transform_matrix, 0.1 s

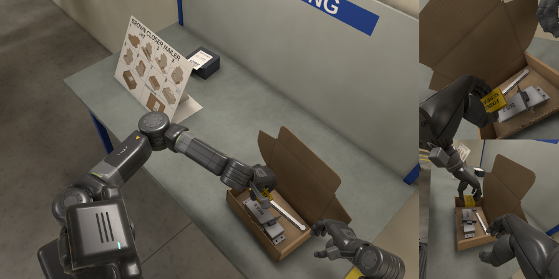R 529 -181 177, -25 23 -94, 62 79 3, 44, tips 15 17 125, 21 77 126, 4 77 125, -13 77 122, -27 80 109. L 524 40 135, 0 0 -100, -100 0 0, 40, tips 15 -18 124, 22 -73 126, 4 -73 125, -13 -73 122, -28 -69 109. Base. Camera 87 -283 1107, 35 49 -80, 82 -58 0
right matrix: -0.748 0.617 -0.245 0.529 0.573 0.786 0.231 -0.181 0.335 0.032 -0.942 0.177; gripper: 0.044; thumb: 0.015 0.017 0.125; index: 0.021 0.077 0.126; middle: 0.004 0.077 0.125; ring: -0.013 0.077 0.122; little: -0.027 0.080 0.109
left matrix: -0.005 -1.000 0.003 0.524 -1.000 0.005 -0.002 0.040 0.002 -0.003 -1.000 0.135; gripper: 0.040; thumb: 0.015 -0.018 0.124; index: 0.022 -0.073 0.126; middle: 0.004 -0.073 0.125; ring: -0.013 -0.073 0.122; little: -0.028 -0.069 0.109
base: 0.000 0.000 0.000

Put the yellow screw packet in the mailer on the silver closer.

right matrix: -0.641 0.713 -0.285 0.536 0.641 0.701 0.313 -0.204 0.423 0.018 -0.906 0.181; index: 0.021 0.076 0.126; middle: 0.004 0.077 0.126; little: -0.028 0.079 0.109
left matrix: -0.005 -1.000 0.003 0.523 -1.000 0.005 -0.001 0.041 0.001 -0.003 -1.000 0.135; gripper: 0.025; thumb: 0.015 -0.041 0.119; index: 0.021 -0.061 0.123; middle: 0.004 -0.066 0.123; ring: -0.013 -0.069 0.121; little: -0.028 -0.068 0.109
